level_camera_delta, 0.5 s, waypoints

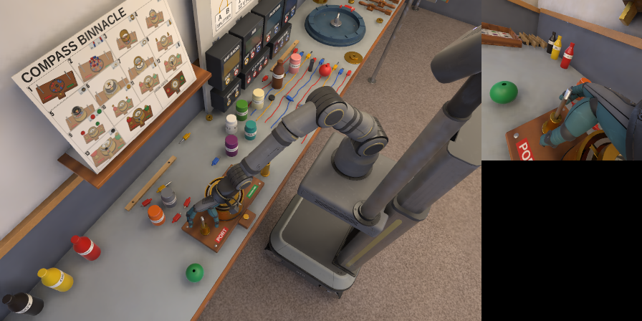R -105 987 379, -4 90 -43, -100 -2 5, 70, tips 12 -2 104, 20 81 106, 5 80 105. Base. Camera 1069, 1 85 53, 100 -1 0

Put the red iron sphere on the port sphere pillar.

R530417550499491493500t500500500i500500500m500500500 B500500500
